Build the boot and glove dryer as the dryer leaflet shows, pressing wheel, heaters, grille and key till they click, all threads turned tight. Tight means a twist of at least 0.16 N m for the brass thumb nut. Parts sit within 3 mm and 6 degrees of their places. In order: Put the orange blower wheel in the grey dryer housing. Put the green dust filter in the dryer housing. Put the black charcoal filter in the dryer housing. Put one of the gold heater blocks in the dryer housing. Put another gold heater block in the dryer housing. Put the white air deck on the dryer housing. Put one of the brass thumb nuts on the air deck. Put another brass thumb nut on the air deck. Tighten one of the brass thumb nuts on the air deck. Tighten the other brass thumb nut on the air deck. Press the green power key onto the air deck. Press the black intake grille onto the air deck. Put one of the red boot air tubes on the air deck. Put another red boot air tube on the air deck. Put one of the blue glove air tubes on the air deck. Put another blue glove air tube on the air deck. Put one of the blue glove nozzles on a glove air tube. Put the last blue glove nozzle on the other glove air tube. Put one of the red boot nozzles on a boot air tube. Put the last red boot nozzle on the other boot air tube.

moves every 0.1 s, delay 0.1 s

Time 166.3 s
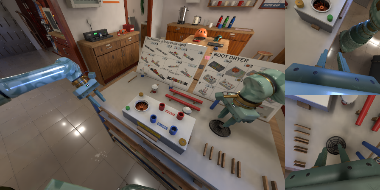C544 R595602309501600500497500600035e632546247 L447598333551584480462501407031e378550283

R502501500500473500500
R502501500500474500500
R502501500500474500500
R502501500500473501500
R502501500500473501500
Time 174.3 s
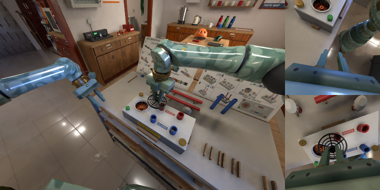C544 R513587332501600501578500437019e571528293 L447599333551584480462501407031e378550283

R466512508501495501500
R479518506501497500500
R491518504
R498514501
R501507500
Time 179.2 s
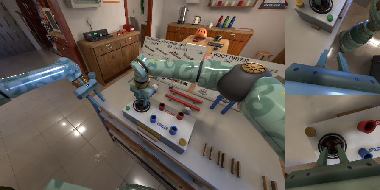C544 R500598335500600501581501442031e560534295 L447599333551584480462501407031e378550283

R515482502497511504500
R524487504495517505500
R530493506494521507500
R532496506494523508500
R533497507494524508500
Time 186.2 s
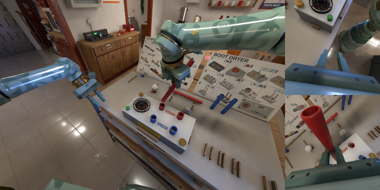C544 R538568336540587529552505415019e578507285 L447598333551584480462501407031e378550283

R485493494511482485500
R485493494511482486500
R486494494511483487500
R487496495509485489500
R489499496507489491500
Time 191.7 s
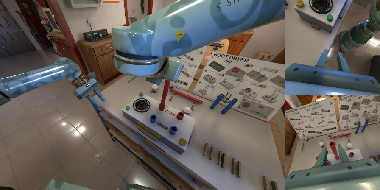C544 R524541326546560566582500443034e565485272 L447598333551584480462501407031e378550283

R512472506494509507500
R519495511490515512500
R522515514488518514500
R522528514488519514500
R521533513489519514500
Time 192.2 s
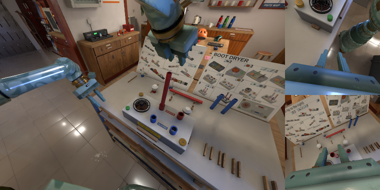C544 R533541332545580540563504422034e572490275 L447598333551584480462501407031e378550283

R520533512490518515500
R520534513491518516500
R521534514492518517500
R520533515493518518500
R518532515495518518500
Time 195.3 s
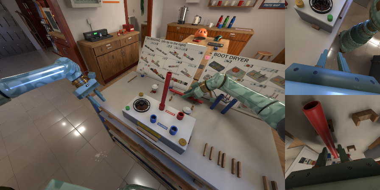C544 R571616367451580536442501419034e607563276 L447598333551584480462501407031e378550283

R500504500
hold
hold
hold
R500499499500500500466
hold
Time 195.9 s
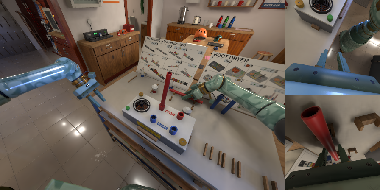C544 R571618367451580536442501419031e607563276 L447598333551584480462501407031e378550283

R500500500
hold
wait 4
R500496500
R500489500
R499482497498502499500
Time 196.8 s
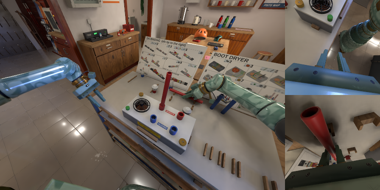C544 R571616367451580536442501419019e607562276 L447598333551584480462501407031e378550283

R497479493495505496500e507489497
R496479488492509493500e508484498
R494480483489514491500
R494482479486517489500
R493483478485517489500
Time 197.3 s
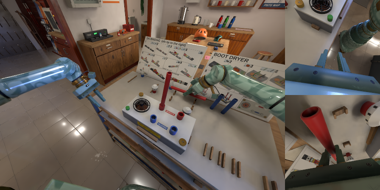C544 R569605360470591530426498433019e611552276 L447598333551584480462501407031e378550283

R493483478485517489500
R492483477484517489500
R492482477483518491500
R491482476482518492500
R490482476482517493500
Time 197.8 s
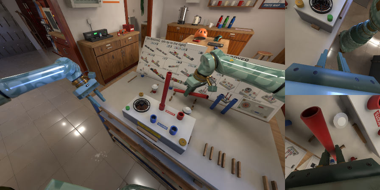C544 R565596348495600507407498463019e605539281 L447598333551584480462501407031e378550283

R490481476482517495500
R489480476481517496500
R489480476481517497500
R488480476481517499500
R487479476481517500500
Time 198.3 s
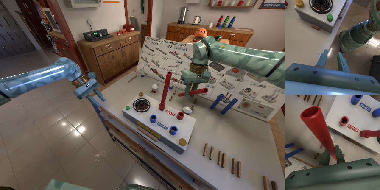C544 R559585335498597474400497497019e596530286 L447598333551584480462501407031e378550283

R487479476481518501500
R486479476481518503500
R486478476481517504500
R486478478482517505500
R486479479482517506500
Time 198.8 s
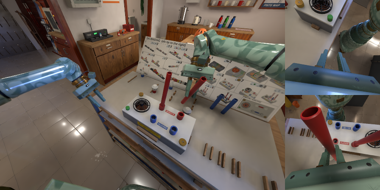C544 R551574322479582446405497532019e594529286 L447598333551584480462501407031e378550283

R487480479483517506500
R488483481485515506500
R490487484487512505500
R493494489491509504500
R496502494495505502500
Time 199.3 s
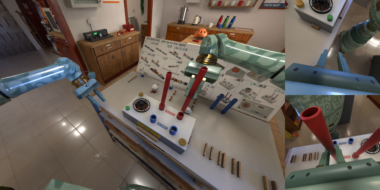C544 R545566313457563435417500556019e601535283 L447598333551584480462501407031e378550283

R498505497498502501500
hold
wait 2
R500501500
R500504500
R500506500
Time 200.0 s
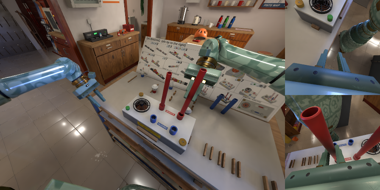C544 R545568312455561435418500557019e602538283 L447598333551584480462501407031e378550283

R499505500
R499505500501500499500
R500505500
R500505500
R500505499
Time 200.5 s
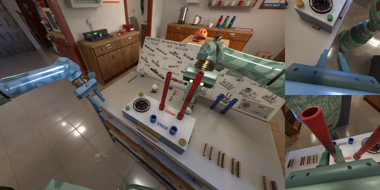C544 R545571313455562435418501557019e602539283 L447598333551584480462501407031e378550283

R500505499
R500505499
R500505500
R500505500
R500505499
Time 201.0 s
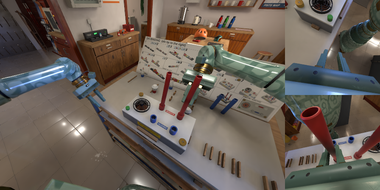C544 R545574313455562435418501557019e602541283 L447598333551584480462501407031e378550283

R500505499
R501505500
R500505500
R500505499
R500505499
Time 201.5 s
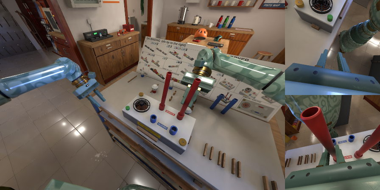C544 R545578313455562435418501557019e602543283 L447598333551584480462501407031e378550283

R500505500
R500505500
hold
R500500500
hold
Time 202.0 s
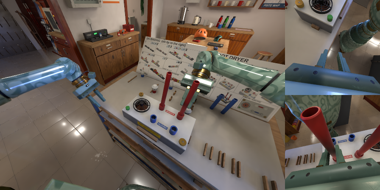C544 R545579313455562435418501557019e602543283 L447598333551584480462501407031e378550283

hold
R500500499
hold
hold
R500500499500500500515
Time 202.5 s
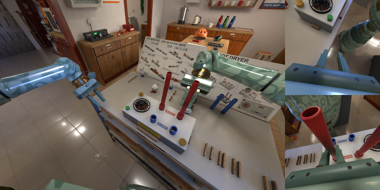C544 R545579313455562435418501557019e602543283 L447598333551584480462501407031e378550283

R500499499
hold
hold
hold
hold
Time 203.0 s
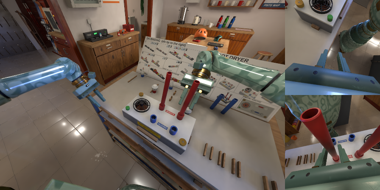C544 R545579313455562435418501557034e602543283 L447598333551584480462501407031e378550283

hold
hold
R500499500
R502496503
R505493507
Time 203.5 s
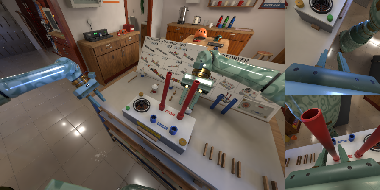C544 R545578314455562435418501557034e601542283 L447598333551584480462501407031e378550283

R509487512
R512480516
R516481514503494500500
R520488509506485499500
R523495507508480497500
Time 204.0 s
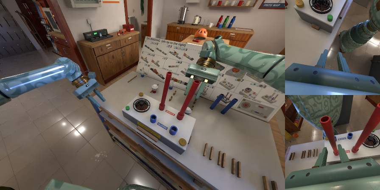C544 R553570320463565434412499548034e594531287 L447598333551584480462501407031e378550283

R524501507510478497500
R526505507510477498500
R527506507510476498500
R527506508511476498500
R526507508511476499500
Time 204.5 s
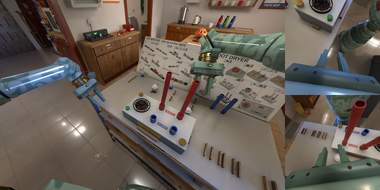C544 R568572325495579438400498506034e586521288 L447598333551584480462501407031e378550283

R526506509510476500500
R525506509510477501500
R525506510511477502500
R524505510510477503500
R523504510510477504500
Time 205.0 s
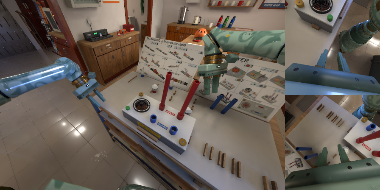C544 R582576330517589457408498461034e592518285 L447598333551584480462501407031e378550283

R523505509509477505500
R523505509509477506500
R522505510508477507500
R522505510507477507500
R521505510507477508500
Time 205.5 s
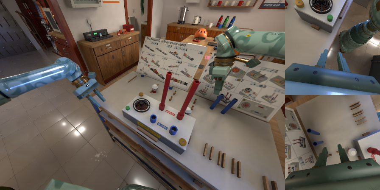C544 R594579336520596480435498424034e604519278 L447598333551584480462501407031e378550283

R521504509506477509500
R521504508505478509500
R519505508505478509500
R518505509505478509500
R516505507504481508500
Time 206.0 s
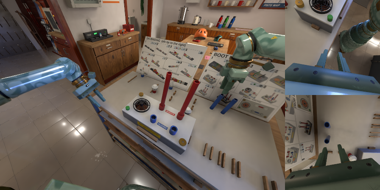C544 R605581341508600496474498404034e613523272 L447598333551584480462501407031e378550283

R514506505504484506500
R509507504503489504500
R505509502501495502500
R502507500500498501500
R500503500
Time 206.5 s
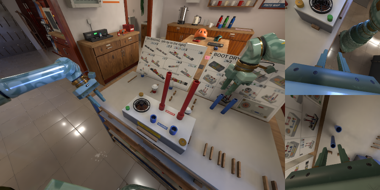C544 R610586343501600500492500400034e615527271 L447598333551584480462501407031e378550283

hold
hold
R499505498
R499512497501500500500
R500519498
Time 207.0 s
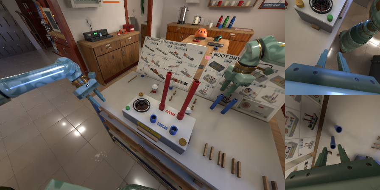C544 R610589343501600501492501400034e616528270 L447598333551584480462501407031e378550283

R500522499
R499520499
R500515499
R500511499
R500509499
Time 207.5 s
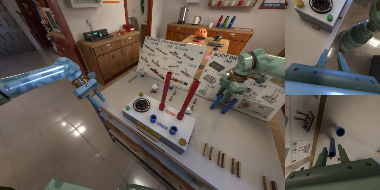C544 R610599343501600501492501400034e616533271 L447598333551584480462501407031e378550283

R500505500
hold
hold
hold
R500499499500501500466
hold
